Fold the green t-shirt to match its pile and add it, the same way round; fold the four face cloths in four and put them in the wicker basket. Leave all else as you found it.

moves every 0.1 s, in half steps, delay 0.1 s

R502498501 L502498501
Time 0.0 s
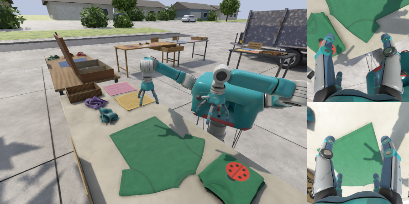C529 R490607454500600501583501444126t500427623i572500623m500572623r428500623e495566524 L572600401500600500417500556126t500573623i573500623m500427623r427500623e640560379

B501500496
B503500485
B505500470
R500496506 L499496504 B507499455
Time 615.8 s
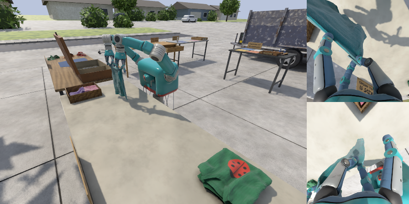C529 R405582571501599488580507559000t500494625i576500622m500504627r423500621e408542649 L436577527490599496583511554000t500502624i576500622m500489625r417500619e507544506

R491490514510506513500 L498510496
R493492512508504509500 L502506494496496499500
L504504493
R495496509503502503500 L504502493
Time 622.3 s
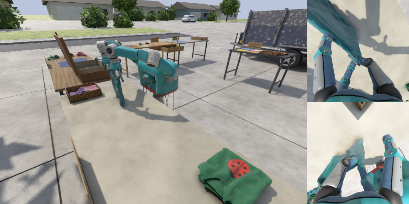C529 R402593558508600505582490556000t500493625i576500622m500504627r425500622e411551626 L432592515508600506582490556000t500502624i576500622m500489625r417500619e499554503

R470524480495500509500 L474522478494500508500
R471526481494500508500 L474524478494498508500
R473526482495500506500 L474524478494498508500
R473526482495500506500 L477524478494500508500
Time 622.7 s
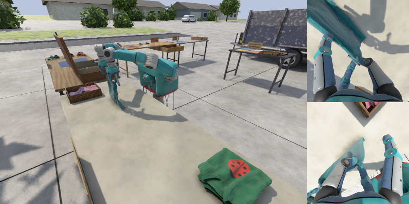C529 R395598553503600502582497557000t500493625i576500622m500504627r425500622e411555623 L425598510502600502582497557000t500502624i576500622m500489625r417500619e495557503

R474528481494500508500 L477526478494500508500e490508502
R474530484495500509500 L476528479494500508500
R476530485495498509500 L477528481494500508500
R474530484494498508500 L478530479492500509500
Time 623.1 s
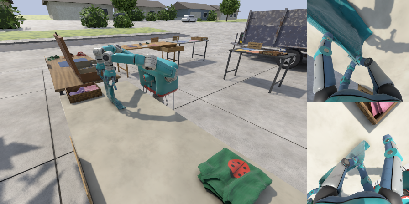C529 R389605549497600498583504556000t500494625i576500622m500504627r425500622e410558620 L419604506496600498582504556000t500502624i576500622m500489625r417500619e493559503

R474532484494500508500 L478530479491500508500
R476532485494500508500 L479530482492500506500
R478532486494500508500 L480530480494498508500
R476532485495500509500 L480530480494498508500
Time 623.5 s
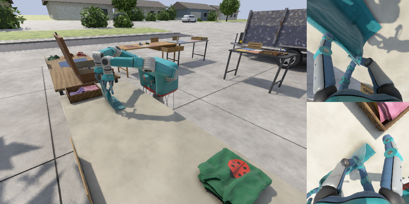C529 R384611546491599493582511556000t500494625i576500622m500504627r425500622e409562619 L414611502490599494582512556000t500502624i576500622m500489625r417500619e491563502

R478532486495500509500 L480530483494500508500
R479532488495500506500 L483530483494500508500
R483528489495500506500 L486526486495500506500
R486522491 L490520487496500505500
